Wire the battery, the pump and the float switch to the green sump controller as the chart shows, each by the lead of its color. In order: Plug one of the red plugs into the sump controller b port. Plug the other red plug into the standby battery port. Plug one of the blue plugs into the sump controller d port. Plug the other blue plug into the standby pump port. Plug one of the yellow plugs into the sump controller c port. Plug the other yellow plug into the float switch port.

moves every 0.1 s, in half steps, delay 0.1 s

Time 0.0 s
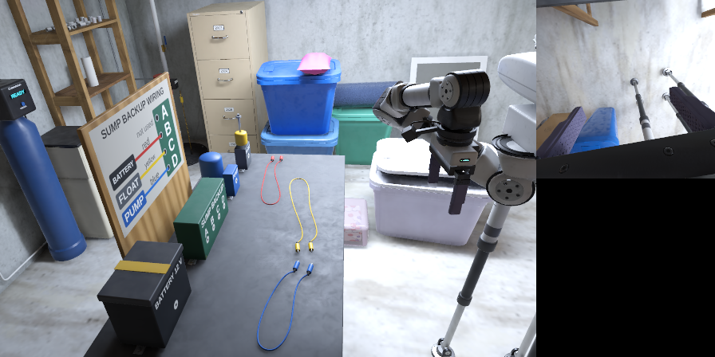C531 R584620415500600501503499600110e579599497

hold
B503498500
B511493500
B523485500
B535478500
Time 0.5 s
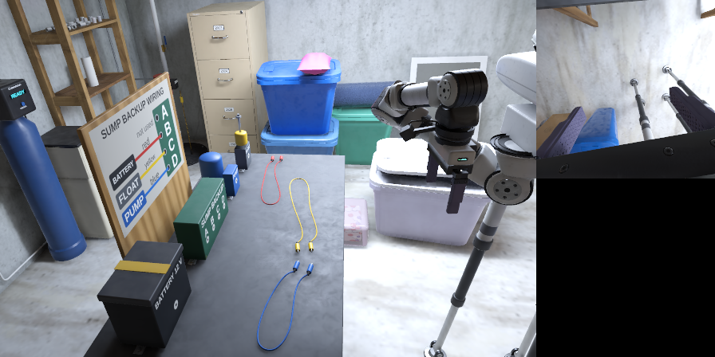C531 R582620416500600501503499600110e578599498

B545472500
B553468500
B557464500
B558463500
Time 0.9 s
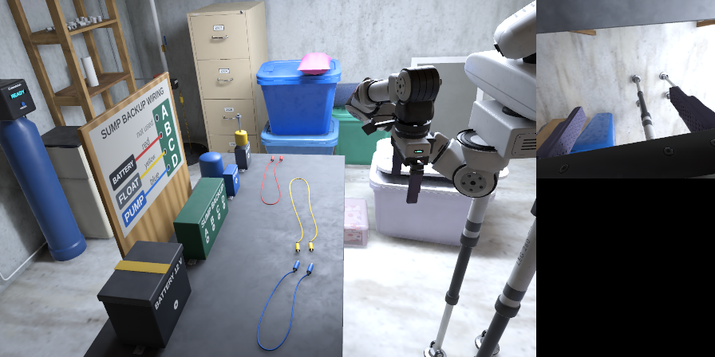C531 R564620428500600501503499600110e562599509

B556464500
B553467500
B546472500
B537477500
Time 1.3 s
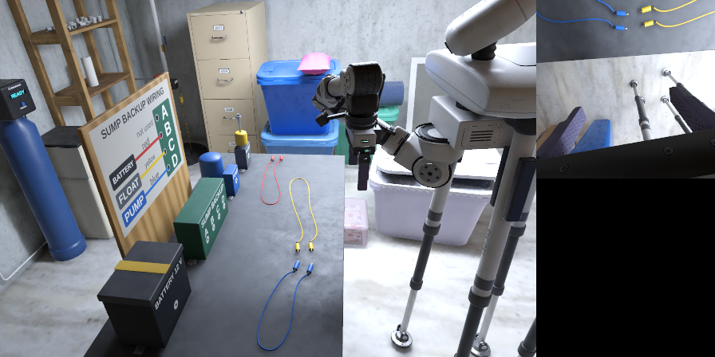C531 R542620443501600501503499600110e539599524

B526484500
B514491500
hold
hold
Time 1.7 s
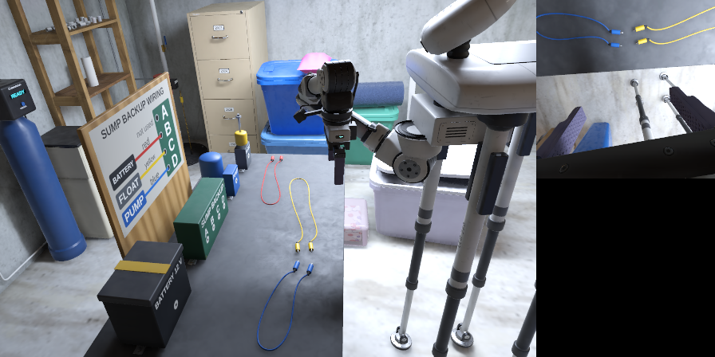C531 R532620450501600501503499600110e528599532

hold
hold
hold
hold
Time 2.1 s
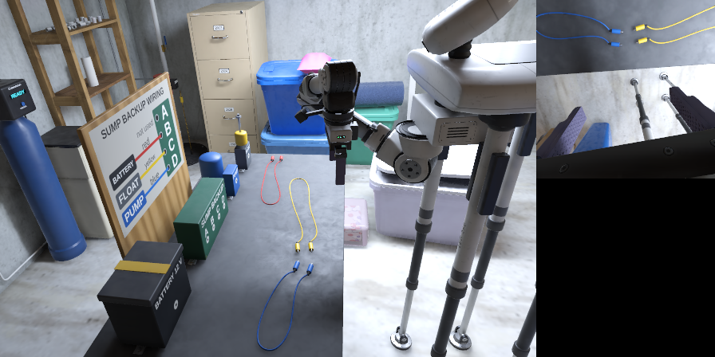C531 R533620449500600501503499600110e528599531

hold
R499502507499504503500
R495508518501510506500
R487518540500516511500
R478528564502520514500
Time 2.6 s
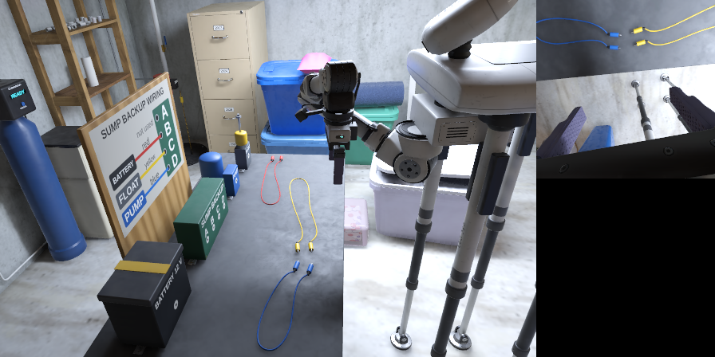C531 R532621451498600501507499600110e529599533

R469538590502524519500e554522590
R464546609504528520500e581516607
R462550619504528520500e600516609
R459552622505526517500e608516599
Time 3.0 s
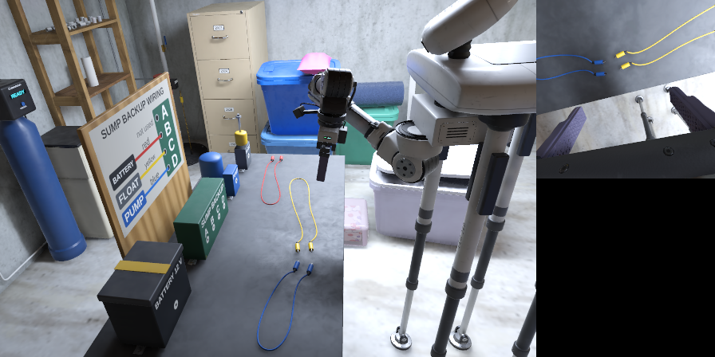C531 R526629470486599504524500597110e539603550

R459552622505526517500e610522588
R459552622507526517500e615516574
R460552624507524517500e602528560
R460554624509524516500e602522550
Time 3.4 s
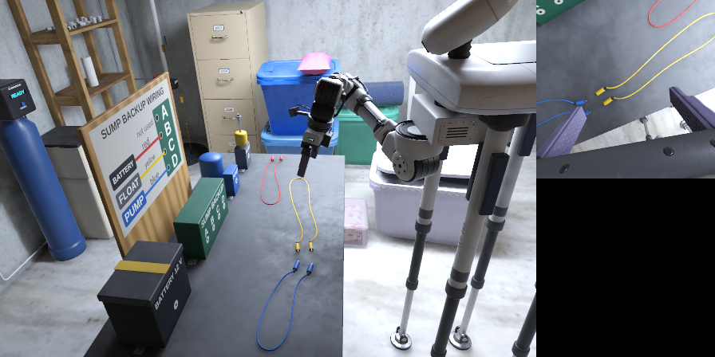C531 R517640494476596511541500591110e560607568

R459554622509524516500e598520540
R459554622508522514500e587524530
R459552622508520514500
R460552620509520511500
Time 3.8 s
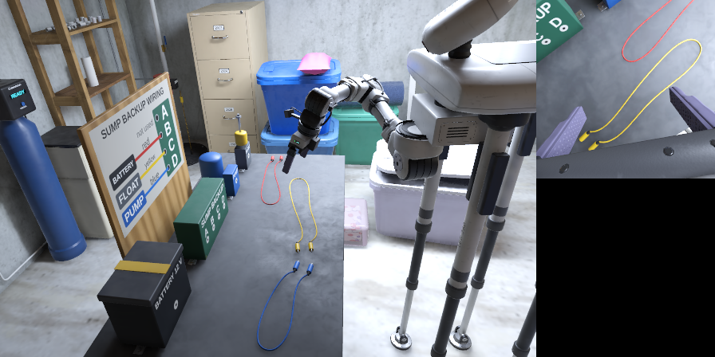C531 R509651518469593520554500584110e580612577

R464546607508518509500
R466540593508514508500
R473532575505510507500
R478526560504508505500
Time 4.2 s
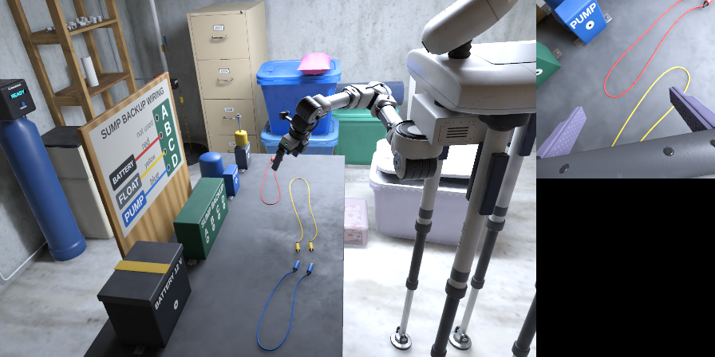C531 R502660539466590528563500577110e590620581

R484518539
R491510524501502502500
R496504511
hold
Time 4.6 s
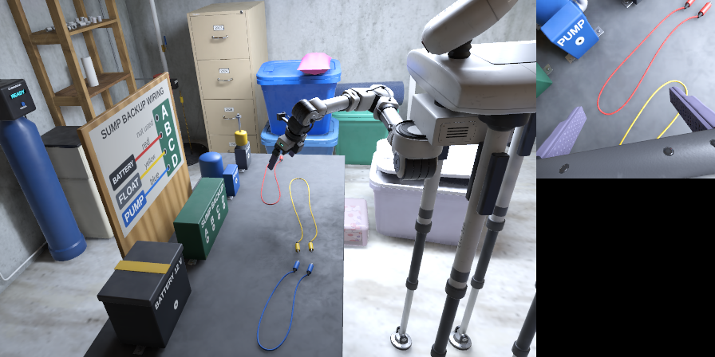C531 R499663547465589530565500576110e593623582

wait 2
R500500500
R500500504500504500460
R500502509500510500460
R496506526500516500460
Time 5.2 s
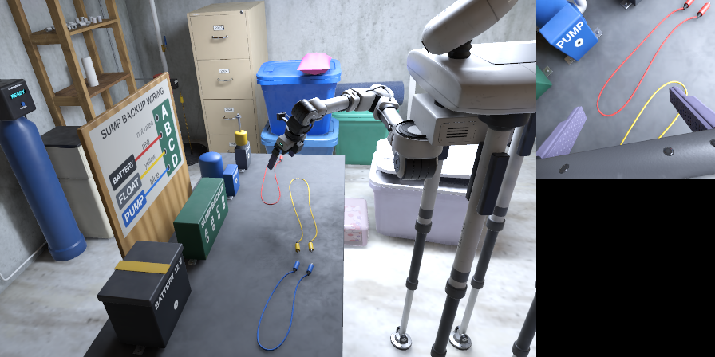C531 R499663547465589531567501574110e593623582

R494512551502524499500
R492518582502532499500
R489524605500538500460
R487528621500542500460e504518505
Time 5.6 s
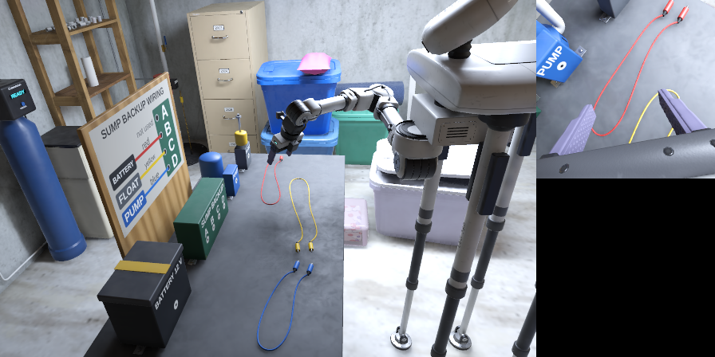C531 R498666559472588537579500561076e593622582

R487530626500542500460e495522504
R487532626502540499500
R487534626502538499500
R486536624500538500500
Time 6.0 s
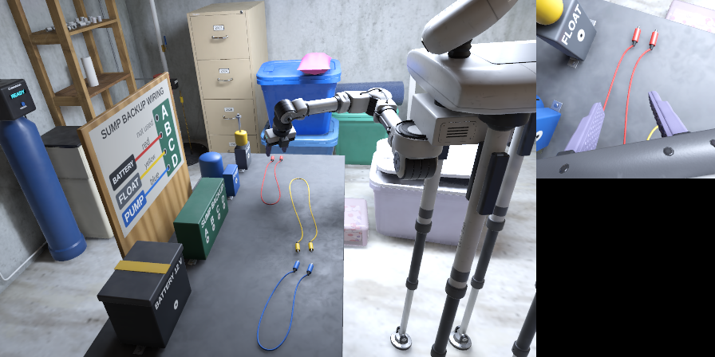C531 R495672584483589543593499537052e592626582

R487538621500540500500
R489542610500538500500
R489542596503534501500e462530499
R491540574503528501500
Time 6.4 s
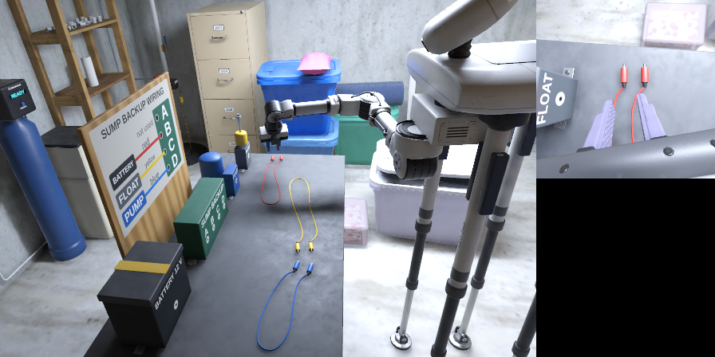C531 R492679607495589546599499511030e586629582

R493540553502524499500
R495532533500518500500
R496526517500512500500
R499514507501506502500
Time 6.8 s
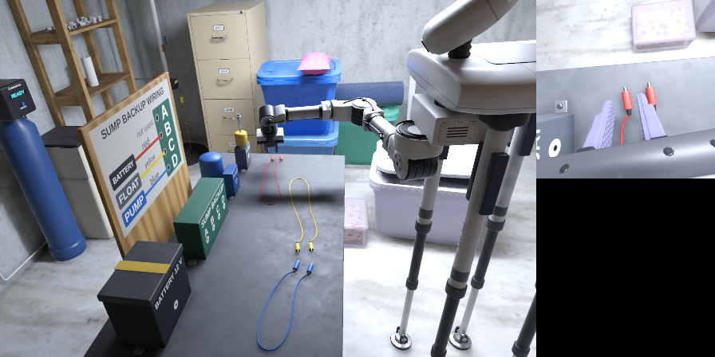C531 R490686617503589546600499496030e579634582

hold
R499502498
hold
hold
